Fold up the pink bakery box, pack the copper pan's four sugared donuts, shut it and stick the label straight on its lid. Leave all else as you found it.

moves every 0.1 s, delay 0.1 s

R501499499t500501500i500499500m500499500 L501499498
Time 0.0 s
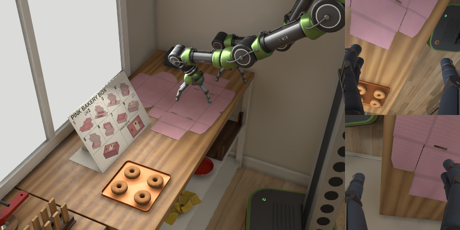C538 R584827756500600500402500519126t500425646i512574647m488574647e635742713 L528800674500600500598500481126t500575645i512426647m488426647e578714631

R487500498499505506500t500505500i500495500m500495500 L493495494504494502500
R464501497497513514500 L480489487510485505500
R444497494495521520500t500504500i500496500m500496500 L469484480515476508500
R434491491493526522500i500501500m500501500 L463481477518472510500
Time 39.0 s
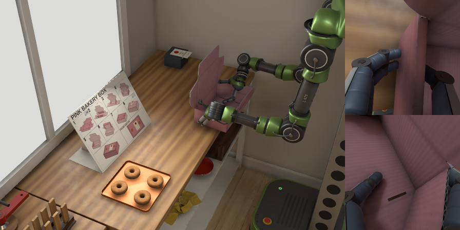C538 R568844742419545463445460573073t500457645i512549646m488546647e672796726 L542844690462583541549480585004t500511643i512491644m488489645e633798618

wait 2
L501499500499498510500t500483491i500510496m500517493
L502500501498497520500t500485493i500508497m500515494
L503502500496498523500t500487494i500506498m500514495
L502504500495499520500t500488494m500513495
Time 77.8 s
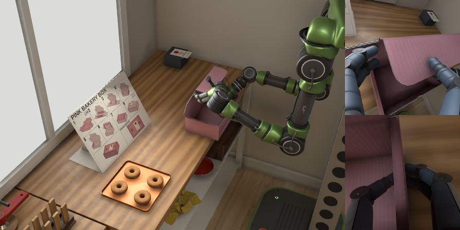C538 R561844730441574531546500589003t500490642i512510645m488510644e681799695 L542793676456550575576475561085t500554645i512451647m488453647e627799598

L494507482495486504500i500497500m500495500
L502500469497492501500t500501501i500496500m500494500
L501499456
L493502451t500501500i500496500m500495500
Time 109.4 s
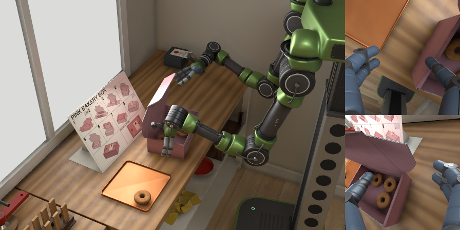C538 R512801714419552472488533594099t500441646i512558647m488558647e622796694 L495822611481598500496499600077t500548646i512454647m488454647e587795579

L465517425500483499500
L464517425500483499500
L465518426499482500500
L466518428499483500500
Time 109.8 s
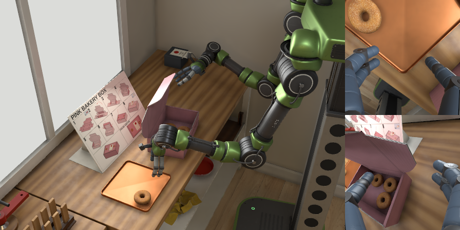C538 R512801714419552472488533594099t500441646i512558647m488558647e622796694 L483828587483598497477499597077t500548646i512454647m488454647e582794574

L471516437499485500500
L477512450499488500500
L486507469499492500500
hold
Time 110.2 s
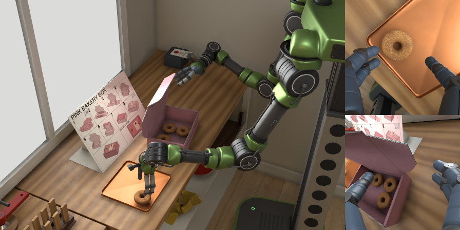C538 R512801714419552472488533594099t500441646i512558647m488558647e622796694 L473833567484599494462499592077t500548646i512454647m488454647e574791568

hold
hold
hold
hold
hold
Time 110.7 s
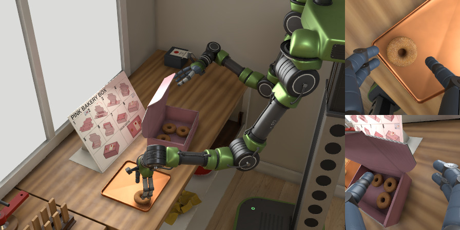C538 R512801714419552472488533594099t500441646i512558647m488558647e622796694 L472834565484599493459500591077t500548646i512454647m488454647e573790567

hold
L501499501
hold
L501499501
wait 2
L501514502t500501500i500499500m500499500
L500527503
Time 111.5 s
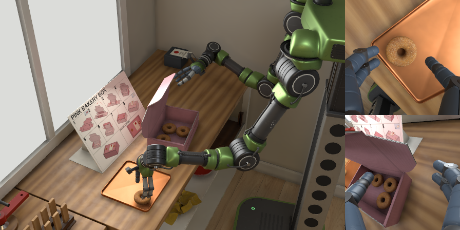C538 R512801714419552472488533594099t500441646i512558647m488558647e622796694 L472834565484598493459500591077t500548646i512454647m488454647e573790567

L501533503
L500528503
L501518502
L501510501t500497500i500504500m500504500
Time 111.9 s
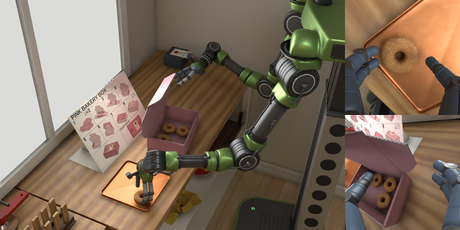C538 R512801714419552472488533594099t500441646i512558647m488558647e622796694 L472843566484599493459500591078t500548646i512453647m488453647e573791568

L501504500t500489500i500512500m500512500
L501502500t500489500
L501501500t500489500i500510500m500510500
L501501500t500499500i500500499m500500499
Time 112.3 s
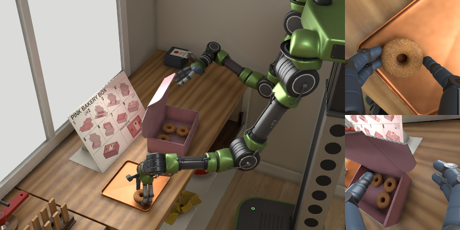C538 R512801714419552472488533594099t500441646i512558647m488558647e622796694 L472845566484598493459500591065t500542646i512460647m488460647e573791568

hold
L501500500
L501499499t500497499i500503500m500503500
L501495500
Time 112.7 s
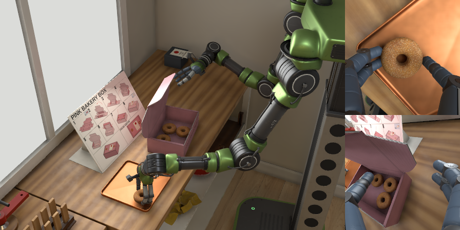C538 R512802714419552472488533594099t500441646i512558647m488558647e622796694 L472846566484599493459500591065t500542646i512460646m488460646e573791568

L502480502500501500500
L505464508500502500500
L513454526500507500500
L523453546501511500500
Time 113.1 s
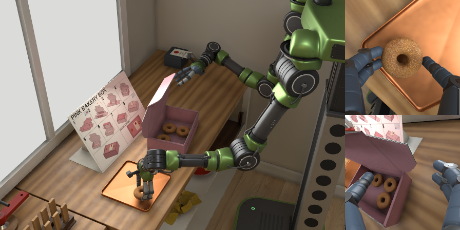C538 R512801714419552472488533594099t500441646i512558647m488558647e622796694 L473839568484598493461500592063t500541645i512461646m488461646e574791568

L531457563501516500500
L535462571501518500500
L536469576501520499500
L537475578501521499500
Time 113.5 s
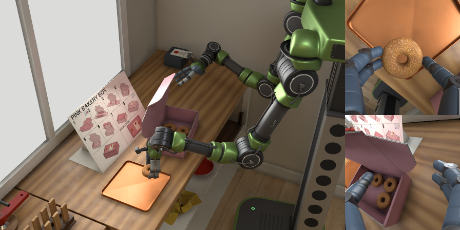C538 R512801714419552472488533594099t500441646i512558647m488558647e622796694 L482825587483598497477499597063t500541645i512461646m488461646e578793573

L537481580501521499500
L537487581501521500500
L536493582500520500500
L535499583500520500500
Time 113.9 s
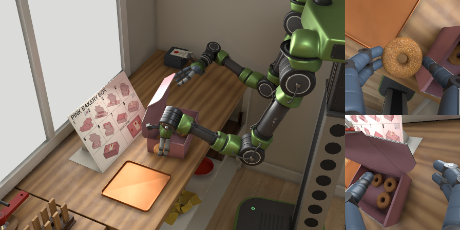C538 R512802714419552472488533594099t500441646i512558647m488558647e622796694 L494820613483599501500499600063t500541645i512461646m488461646e583794579

L533507583500518500500
L530514580500517500500
L525516569500514500500
L520515554501511500500
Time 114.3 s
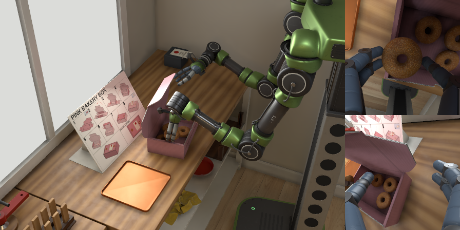C538 R512802714419552472488533594099t500441646i512558647m488558647e622796694 L504822640483599503520501598062t500541645i512461646m488461646e585794585

L513510533
L507505516501503500500
hold
hold
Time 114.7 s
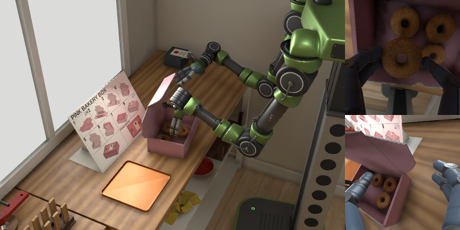C538 R512802714419552472488533594099t500441646i512558647m488558647e622796694 L508825651484599505528500596062t500541645i512461646m488461646e585794589

hold
Lt500497500i500502500m500502500
hold
hold
L501499498i500503500m500503500
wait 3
L504517498
L508535497
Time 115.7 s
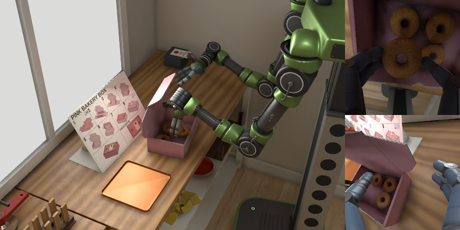C538 R512802714419552472488533594099t500441646i512558647m488558647e622796694 L508825651484599505528500596061t500540645i512462647m488462647e585794589

L510547496
L508546496
L506538497
L504528498
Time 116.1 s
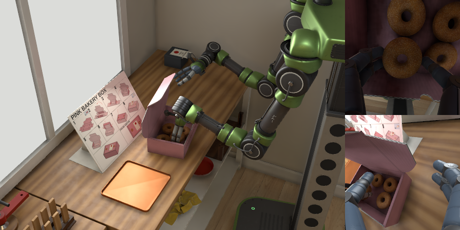C538 R512801714419552472488533594099t500441646i512558647m488558647e622796694 L511838650484599505528500596061t500540645i512462647m488462647e589795587

L502517499
L501509499i500501500m500501500
L501503499t500499500
L501497499t500501500i500499500m500499500
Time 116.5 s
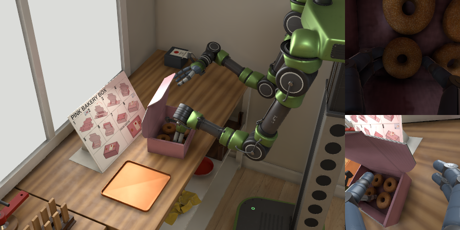C538 R512802714419552472488533594099t500441646i512558647m488558647e622796694 L511845650484599505528500596061t500540645i512462647m488462647e590795586

L500483500t500503500i500498500m500498500
L498466500t500501500i500499500m500499500
L498447496t500501500i500498500m500498500
L497435490501500501500t500504500i500495500m500495500
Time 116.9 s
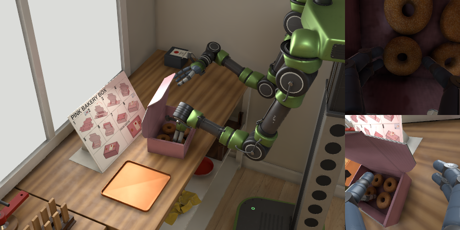C538 R512802714419552472488533594099t500441646i512558647m488558647e622796694 L511841650484599505528500596064t500542645i512461647m488461647e590795587

L493435479506503508500t500507500i500491500m500491500
L488443469513506516500t500503500i500496500m500496500
L483456463519509522500t500505500i500494500m500495500
R501499498501500500500t500502500i500498500m500497500 L479466460522510526500m500496500
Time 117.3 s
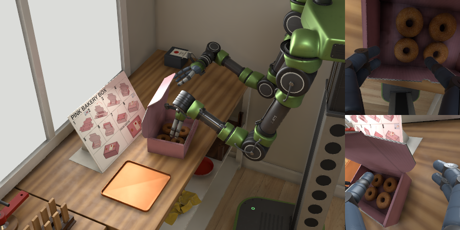C538 R512802714419552472488533594099t500441646i512558647m488558647e622796694 L509821645477597511530496595075t500547645i512455647m488455647e589795585

R502498495502502502500t500504500 L475472460524511528500t500504500i500496500
R503498493504504504500t500503500m500497500 L470474461524511529500t500503500i500497500m500496500
R504498490505506506500t500501500 L464473462525511529500
R505498490506507506500t500507501i500494501m500493501 L460472464524510528500t500502500i500498500
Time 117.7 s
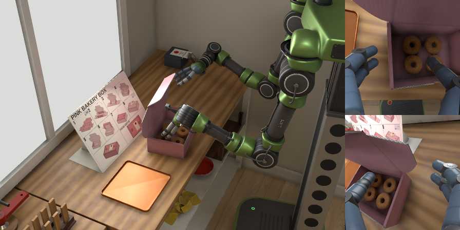C538 R512801713418551474489531594094t500444646i512556647m488555646e624796693 L500811633454580539545483588083t500551645i512451647m488451647e597798577

R504498491505506505500t500503500i500498500m500496500 L462475468521508524500i500498500
R504498493504505504500i500496500 L469479475517506519500m500499500
Rt500505500i500497500m500496500 L480487484511504512500
R502498498501501502500t500513500i500491500m500490500
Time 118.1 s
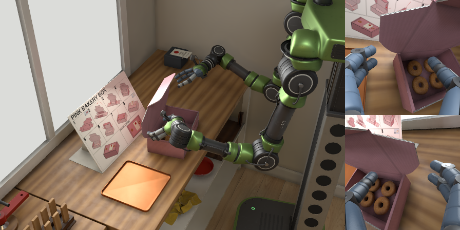C538 R513801710414547483494525597087t500448646i512553647m488551647e629798688 L487802624441552561559477577086t500552645i512449647m488449647e594797574

Rt500499500i500499500m500501500 L497497497502500503500
hold
hold
hold
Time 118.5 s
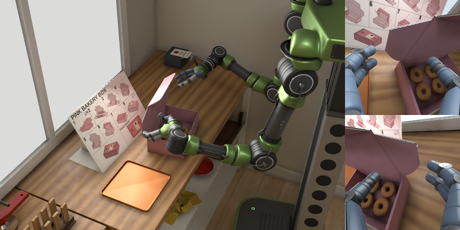C538 R513800710413546484495524597081t500451646i512549647m488549647e630798687 L485800622439546565562476575086t500552645i512449647m488449647e592797574

R485499502501492502500t500497500i500503500m500503500 L487499506500508502500t500502500i500498500m500498500
R471498505502485503500t500498500m500502500 L474498513500515503500t500501500i500499500m500499500
R462496504502484503500 L467496518501516503500t500501500
R464497500501488502500t500503500i500497500m500497500 L470496521501512502500t500497500i500503500m500502500
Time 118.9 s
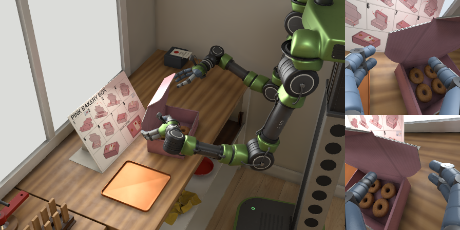C538 R510800710413545479488523597088t500447646i512552647m488552647e625797691 L482800623442544569567477571088t500553645i512448647m488448647e586795574

R473496494500496501500t500503500i500499500m500498500 L481496520501504501500t500496500i500502500
R483496490499502501500t500502500m500497500 L492496519500498500500i500502500m500502500
R489496487499507500500t500504500i500497500m500496500 L499497517500494499500t500496500i500504500m500504500
R492498486499510499500m500495500 L501498516500490499500t500496500i500503500m500503500
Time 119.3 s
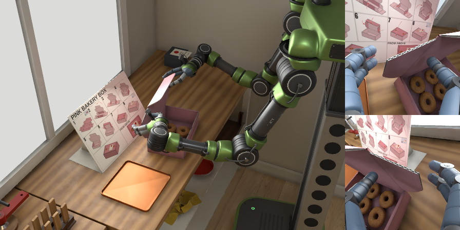C538 R499800709415543471479522595085t500449646i512551647m488550647e616794696 L473799630448543574573478565084t500550645i512449647m488449647e576792575

R494499486499516497500t500504500 L503499515499484497500t500497500
R497499487499522495500i500497500 L506499513498478496500t500497500i500502500m500502500
R503499486499528493500i500500499 L511499510497472494500t500492500i500506500m500506500
R509498485499533493500t500505500i500497500m500495500 L516498507497467494500t500501500i500501500m500501500
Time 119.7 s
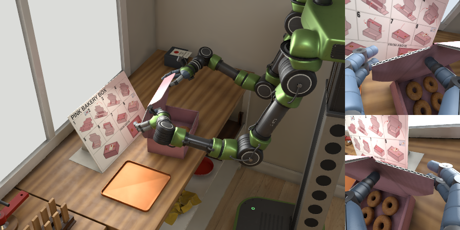C538 R497800705413546485495524597077t500453646i512548647m488546647e620796691 L474799635439546564561476575077t500547645i512452647m488452647e582794577

R512499482498536494500t500505500i500497500 L520498508498464494500m500502500
R512499479497538497500t500505499 L521499510500462495500t500506500
R510500477496537500500t500502500m500494501 L521500513504463498500
R508501476496535504500t500497500i500500499m500496501 L520501515506465501500t500503500i500498500m500504500
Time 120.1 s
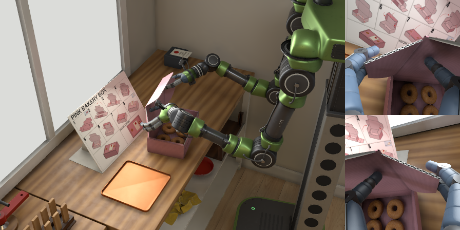C538 R499800701417553517534524591073t500457646i512545647m488548646e631798683 L478799637423553536527476593078t500547645i512454647m488449646e596797578

R504501471493528508500t500493500i500503499m500501500 L521502521510472502500t500503500i500498500m500504500
R501502464491519511500t500493500i500504500 L522502528514481503500m500504500
R502502467489507512500 L520502525516493503500t500503500
R504502478490496511500 L515503515515503503500t500501500
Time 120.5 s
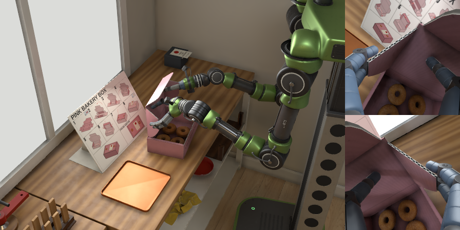C538 R501800694424551541561532573079t500452646i512547646m488550646e638799680 L484800642415551512495468595081t500550645i512452647m488451646e606798577

R507502492491489510500 L510502503513510503500t500499500m500504501
R508501499491487510500t500501500i500499500m500499501 L507501496512513503500t500498500i500501500
R508500503490485511500t500503500i500498500m500496501 L505500493514515503500t500497500i500502500
R509499505487484512500t500507500i500495500m500493501 L504499491517516502500t500494500i500504500m500506500
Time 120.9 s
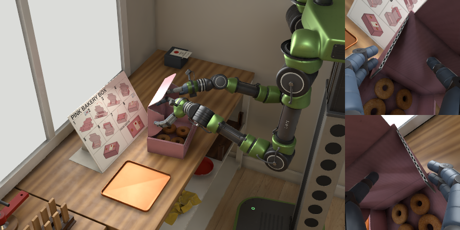C538 R502801688416546530551546573082t500451646i512549647m488551646e643799680 L488801646415546525502454589081t500550645i512452647m488451647e610799574

R509497507484484513500t500509500i500494500m500491500 L504498490521517502500t500496500i500503500m500499500
R509496509479485513500t500511499i500492500m500489500 L502496487525515499500i500501500m500502500
R509495512475486513500t500506500i500495500m500493500 L501496485528514496500t500495500i500503500m500505500
R509495513471486512500t500496500i500501500m500496500 L499496484531513493500t500491500i500507500m500509500
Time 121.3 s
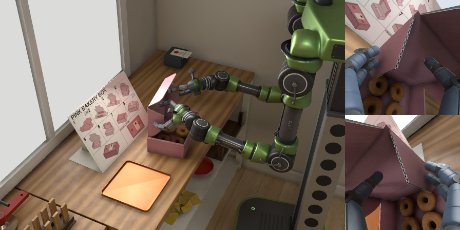C538 R505801690408538508531563571068t500460645i512543647m488547647e646798679 L490801643421537549517437576075t500546645i512455647m488451647e612799574

R508495514468486512500t500494501i500502500m500496500 L498496483532514491500t500493500i500506500m500508500
R507496515467485510500t500495500 L497496484533515489500t500502500i500500499m500504500
R506496515466484509500m500495500 L497496484532516488500i500498500m500503500
R504497515466483506500 L495497486531517485500i500497500m500504500
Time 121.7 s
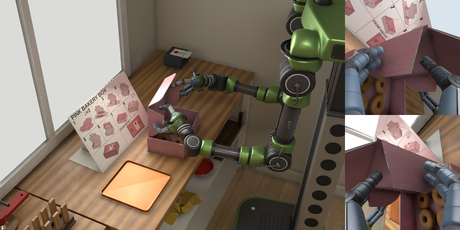C538 R507800693405524482512586550070t500457646i512542647m488545647e643799679 L489800638434523571520414547064t500539645i512460647m488455647e608799575

R503497514466482503500t500499500i500501500m500495499 L494497487529518483500t500503500i500498500m500503500
R500498513466482499500 L492498489528519480500m500504500
R498498512467482495500t500498500i500502500m500497500 L491498491525518477500t500502500i500497500m500503500
R494497510469484488500m500499500 L490497495518516472500t500502500i500498500
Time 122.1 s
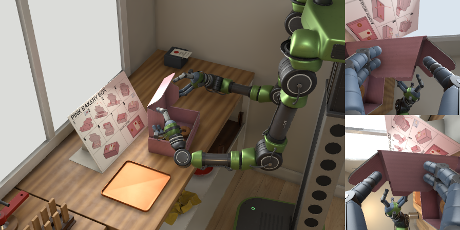C538 R508799698409507458501599515070t500456646i512543647m488543646e634798684 L487799634452507587508401513071t500544645i512457647m488455647e598798575

R491496508474485480500t500497500i500504500m500502500 L489496499510515468500t500503500i500496500m500500499
R488495505480488472500t500497500i500503500m500502500 L488495503500512466500t500503500m500499500
R487495503485491467500m500502500 L487495506494509465500i500498500
R486495503487494465500m500502501 L487495506490507464500m500499500
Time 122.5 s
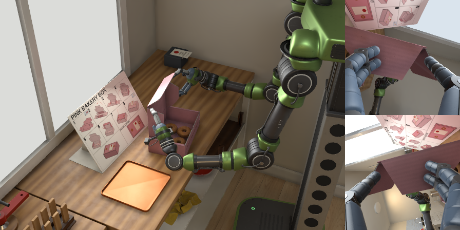C538 R506799701419507441519597486075t500453646i512546647m488544646e628798688 L484799633470507595476403500075t500547645i512454647m488455646e590796575

R487496504488495465500 L487496505489506464500
R487497503489493465500 L487497505488507465500
R487498502491490466500t500501500 L488498506488510467500t500499500i500501500
R487499498495484468500t500504500i500497500m500496500 L491499509485515471500t500495500i500503500m500504500
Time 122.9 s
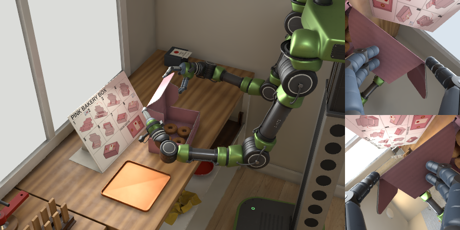C538 R502798702432528432556580477078t500452646i512546647m488548647e624797690 L480798635486528595441420515077t500548645i512454647m488453646e585795575

R489501494500479471500t500509500i500494500m500493500 L494500511483521477500t500492500i500506500m500507501
R492502491502477476500t500513499i500490499m500489499 L498502512485523482500t500488499i500510500m500511500
R495503489502479481500i500491499m500490499 L502503512488522486500t500490499i500509500m500511500
R499502490500483487500t500512498i500489499m500487499 L505503509492517489500t500489498i500510499m500512499
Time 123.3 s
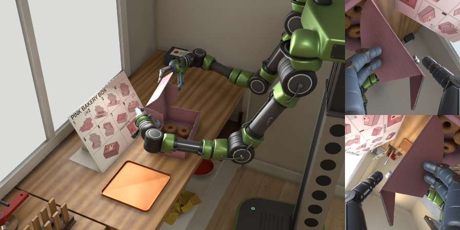C538 R498799700460544420582556489065t500460645i512541647m488543647e610792699 L478799639515544588428444540065t500540645i512459647m488457647e569789577

R501502491499487491500t500498501i500499501m500497501 L507502507496513492500t500501501i500501500m500503500
R503502491498490494500t500496501i500501501m500498501 L508502506498510494500i500499500
R503503491497492495500t500498501i500500501m500497500 L508502505499508495500t500502501i500500501m500502500
R503503491496493495500i500498500m500496500 L507503505500506494500i500502500m500504500
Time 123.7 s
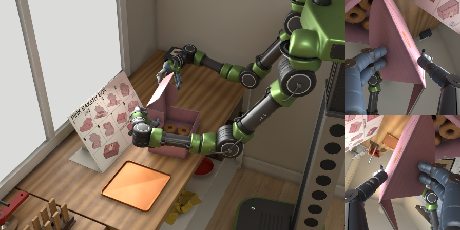C538 R498801697480548414589545504055t500464645i512535647m488537647e601787703 L480800641535547581430455556054t500535645i512465646m488463646e559783578

R502504491496495495500t500504500i500496500m500499500 L507503505501505494500t500496500i500504500m500500501
R502503492496496495500t500502500i500498500m500499500 L506504506501503494500t500498500i500501500m500501501
R502504492496498495500t500505499i500497499m500497499 L506504506501502494500t500495499i500503499m500503500
R502504492496500495500 L506504506500501493500
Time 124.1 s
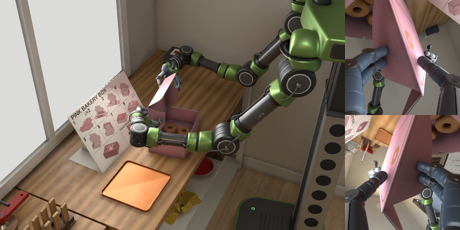C538 R499802694488545411591540508051t500466646i512533647m488536647e598785704 L482802643543545579431460560051t500534645i512467647m488464647e556781579

R501504492496501495500t500505499i500496499m500494500 L506504506500500493500t500495499i500504499m500506499
R501504492495502495500i500496500 L505504506501499493500t500496499i500504500
R501504492495502495500t500504500i500496500m500495500 L505504505501498493500t500496500m500505500
R502504492495502495500t500504500i500496500m500496500 L506504505502497493500i500504500m500504500
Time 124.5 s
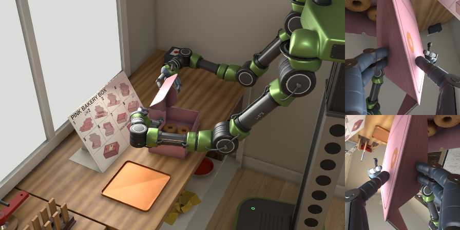C538 R499803692491541409594535506044t500470645i512530646m488532646e597785703 L483803645547541578429465561044t500529644i512470646m488468646e556781580

R502504493495502496500t500504500i500496500m500496500 L506504505502497494500t500497500i500504500
R503505493494502498500t500504500i500495500 L507504504503498495500t500497500i500505500m500503500
R504505493494501500500m500497500 L507504504505499496500t500497500m500504500
R506506492493500504500t500504500i500496500m500496500 L509505502508500499500t500497500
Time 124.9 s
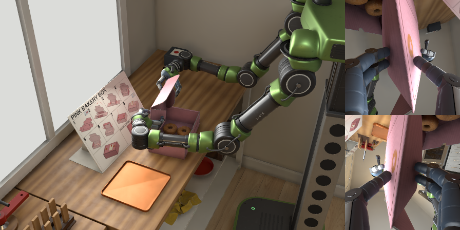C538 R499805690491536407595531502037t500473645i512527646m488528646e598786702 L485804646548536580425469558038t500526644i512472646m488471646e557782580

R508506492492500508500t500504499i500496500 L511506501511500502500t500497500i500504500m500503500
R511506492492499512500t500505499i500495500m500496499 L513507500513501505500t500497500i500504500m500503500
R513506492494499514500t500506499i500494499m500496499 L515507499513501508500t500496499i500505499m500503499
R514507492497499517500t500506499i500494499m500496499 L516507499512501512500t500495499i500506499m500504499
